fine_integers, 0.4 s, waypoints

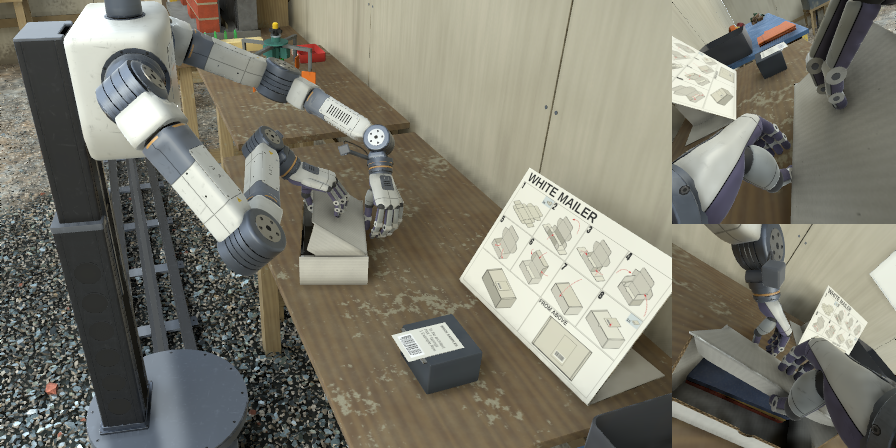R 451 -87 131, 21 -2 -98, 96 -17 21, 38, tips 15 19 124, 21 71 125, 4 73 125, -13 70 122, -28 71 109. L 564 -72 55, -26 -7 -96, -22 98 -2, 26, tips 15 -26 124, 21 -67 126, 4 -67 125, -12 -68 121, -27 -70 109. Base. Camera 226 -1377 883, 16 84 -52, 98 -18 1
45130,-8703,13106,22840,19225,2225,3792,1467,1902,12413,2117,7060,12531,401,7329,12492,-1270,6990,12199,-2784,7057,10919,56435,-7200,5454,3171,-28543,655,2594,1541,-2607,12411,2063,-6726,12578,354,-6678,12537,-1246,-6802,12147,-2704,-6983,10908,0,0,0

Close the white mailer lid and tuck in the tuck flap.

45141,-8703,12697,22819,19220,2243,2851,1570,1655,12419,2121,6733,12531,401,7129,12492,-1272,7032,12130,-2777,6885,10917,56443,-7100,5454,3187,-28547,660,2727,1606,-2542,12498,2059,-6724,12593,351,-6693,12543,-1244,-6806,12144,-2712,-6996,10909,-1,7,-1
